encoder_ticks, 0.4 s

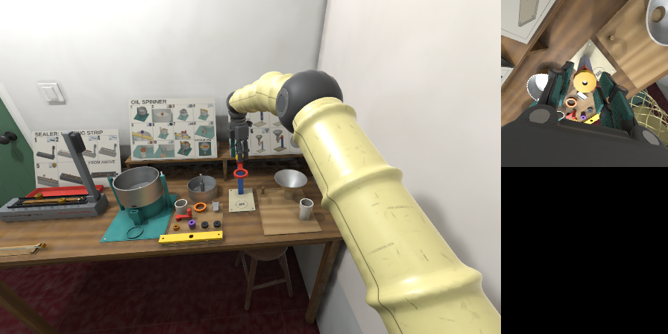R joints 120 -13 15 47 -8 -72 76, 967 62 220, 1 0 -100, -82 -58 0, 46. Torso joints 601. Camera 140 2 666, 85 1 -52, 1 -100 0
3411,1904,2221,2584,1960,1228,2908,46,601

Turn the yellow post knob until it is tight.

3396,1947,2326,2585,1840,1217,2386,46,601
